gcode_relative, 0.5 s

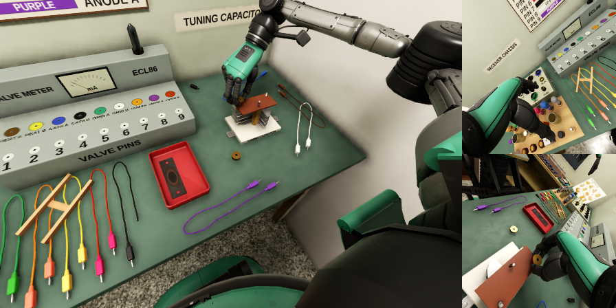R 507 -287 905, 0 -1 -100, -32 95 -1, 18, tips 16 30 124, 23 64 125, 6 64 125, -10 43 56, -22 42 51. L 320 378 1071, 0 0 -100, -100 0 0, 96, tips 15 12 123, 21 -106 124, 4 -106 125, -13 -107 122, -28 -104 102. Base. Head -28 47. Camera 134 -37 1260, 49 -32 -81, -46 -89 7

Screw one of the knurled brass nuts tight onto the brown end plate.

T1 G91 G1 X-1.0 Y0.2 Z0.3 A0.0 B0.2 C-56.3 S3.5
T1 M100 (thumb) 0.1 1.6 -0.9
T1 M100 (index) 0.0 -0.8 -1.0
